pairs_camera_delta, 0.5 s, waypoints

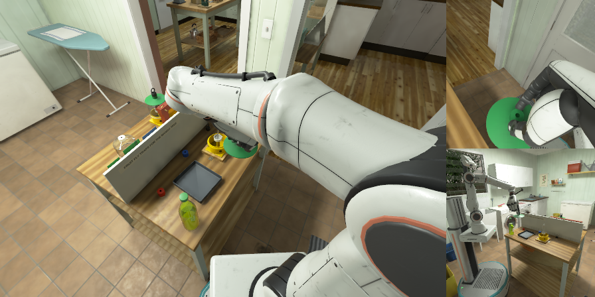R 61 -34 667, 1 42 91, 100 2 -2, 10, tips 22 45 176, 22 89 178, 10 63 93, -14 60 83, -31 58 75. Base. Camera 827, 0 -67 -74

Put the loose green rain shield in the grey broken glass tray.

position x=+0 y=-1 z=+1 rotation rx=-0.1 ry=+0.0 rz=+0.0 grip=-10 thumb thumb_x=+1 thumb_y=+6 thumb_z=-2 index index_x=+0 index_y=-5 index_z=-2 middle middle_x=+0 middle_y=+0 middle_z=+0 ring ring_x=+0 ring_y=+0 ring_z=+0 little little_x=+1 little_y=+0 little_z=+0 | base forward=+71 left=-68 turn_left=+15.7
